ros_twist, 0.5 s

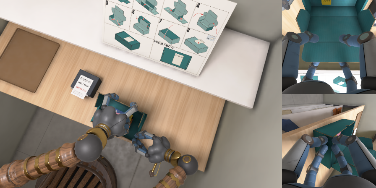R 537 -324 78, 8 81 -58, 70 37 61, 19, tips 0 -18 179, 21 4 179, 3 21 180, -18 0 178. L 628 -215 272, 59 -5 -80, -52 74 -42, 82, tips 0 50 179, 51 0 179, 0 -51 178, -51 0 179. Base. Camera 534 -343 1134, 21 8 -97, 35 -93 0

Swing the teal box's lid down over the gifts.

right_twist: {linear: {x: 0.000, y: 0.000, z: 0.000}, angular: {x: 0.00, y: 0.00, z: 0.00}}
right_gripper: {position: 0.016}
right_thumb: {thumb_x: 0.000, thumb_y: 0.000, thumb_z: 0.000}
right_index: {index_x: -0.006, index_y: -0.008, index_z: -0.001}
right_middle: {middle_x: -0.006, middle_y: -0.004, middle_z: 0.000}
right_ring: {ring_x: 0.000, ring_y: 0.000, ring_z: 0.000}
left_twist: {linear: {x: -0.143, y: 0.009, z: -0.057}, angular: {x: -0.01, y: -0.15, z: 0.00}}
left_gripper: {position: 0.081}
left_thumb: {thumb_x: 0.000, thumb_y: 0.000, thumb_z: 0.000}
left_index: {index_x: 0.000, index_y: 0.000, index_z: 0.000}
left_middle: {middle_x: 0.000, middle_y: -0.001, middle_z: 0.002}
left_ring: {ring_x: 0.000, ring_y: 0.000, ring_z: 0.000}
cmd_vel: {linear: {x: 0.000, y: 0.000}, angular: {z: 0.000}}
